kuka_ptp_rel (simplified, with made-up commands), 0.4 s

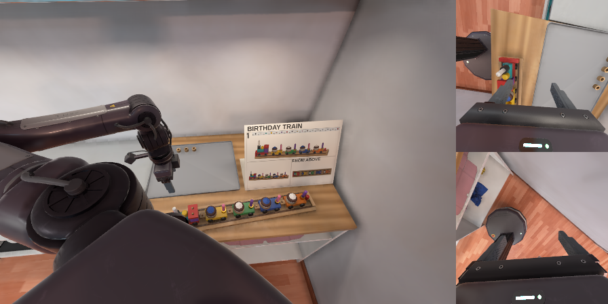R joints 26 121 -29 144 -68 17 133, 264 -360 272, 0 0 -100, 0 -100 0, 110. L joints 87 116 -98 131 -81 -6 -113, 231 440 185, 0 0 -100, 61 79 0, 80. Torso joints 771. Base. Head 42 48. Camera 111 54 721, 49 45 -74, 67 -74 0

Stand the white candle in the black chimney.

R: PTP_REL {A1 -0.20, A2 -0.17, A3 0.05, A4 -0.07, A5 -0.01, A6 -0.17, A7 0.03}
L: PTP_REL {A1 -0.16, A2 -0.20, A3 0.03, A4 -0.23, A5 0.13, A6 0.02, A7 -0.04}
